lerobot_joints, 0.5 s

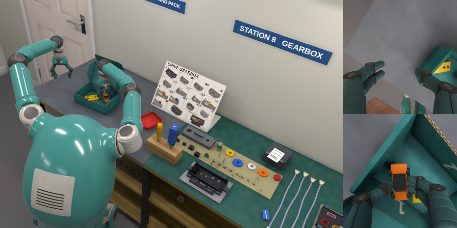R joints 124 17 -78 46 94 -90 -63, 600 82 55, 2 0 -100, -50 87 -1, 25, tips 0 -21 145, 12 21 146, -12 21 146. L joints 141 72 -116 66 -61 84 -60, 616 371 141, 0 0 -100, 25 -97 0, 65, tips 0 42 145, 12 -41 146, -12 -40 147. Torso joints 358. Base. Camera -867 -548 1273, 76 11 -64, 21 -97 9
{"right_j1.pos": 124.4, "right_j2.pos": 16.9, "right_j3.pos": -77.9, "right_j4.pos": 46.5, "right_j5.pos": 94.0, "right_j6.pos": -90.2, "right_j7.pos": -63.5, "right_grip.pos": 20, "right_thumb_x.pos": 0.0, "right_thumb_y.pos": -20.9, "right_thumb_z.pos": 145.3, "right_index_x.pos": 11.5, "right_index_y.pos": 21.0, "right_index_z.pos": 146.0, "right_middle_x.pos": -11.5, "right_middle_y.pos": 21.3, "right_middle_z.pos": 146.0, "left_j1.pos": 140.7, "left_j2.pos": 72.1, "left_j3.pos": -116.5, "left_j4.pos": 66.1, "left_j5.pos": -60.5, "left_j6.pos": 84.2, "left_j7.pos": -60.2, "left_grip.pos": 52, "left_thumb_x.pos": 0.0, "left_thumb_y.pos": 41.8, "left_thumb_z.pos": 145.5, "left_index_x.pos": 11.5, "left_index_y.pos": -40.6, "left_index_z.pos": 146.4, "left_middle_x.pos": -11.5, "left_middle_y.pos": -40.4, "left_middle_z.pos": 146.8, "t1.pos": 357.6, "forward.pos": 0.0, "left.pos": 0.0, "turn_left.pos": 0.0}

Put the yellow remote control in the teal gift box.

{"right_j1.pos": 122.2, "right_j2.pos": 16.4, "right_j3.pos": -80.8, "right_j4.pos": 47.0, "right_j5.pos": 94.2, "right_j6.pos": -86.5, "right_j7.pos": -63.1, "right_grip.pos": 8, "right_thumb_x.pos": 0.0, "right_thumb_y.pos": -9.4, "right_thumb_z.pos": 141.2, "right_index_x.pos": 11.5, "right_index_y.pos": 10.3, "right_index_z.pos": 142.3, "right_middle_x.pos": -11.5, "right_middle_y.pos": 10.8, "right_middle_z.pos": 142.4, "left_j1.pos": 140.6, "left_j2.pos": 72.1, "left_j3.pos": -116.5, "left_j4.pos": 66.2, "left_j5.pos": -60.5, "left_j6.pos": 84.1, "left_j7.pos": -60.2, "left_grip.pos": 52, "left_thumb_x.pos": 0.0, "left_thumb_y.pos": 41.7, "left_thumb_z.pos": 145.4, "left_index_x.pos": 11.5, "left_index_y.pos": -40.9, "left_index_z.pos": 146.5, "left_middle_x.pos": -11.5, "left_middle_y.pos": -40.8, "left_middle_z.pos": 146.8, "t1.pos": 358.4, "forward.pos": -0.1, "left.pos": -0.3, "turn_left.pos": 0.0}
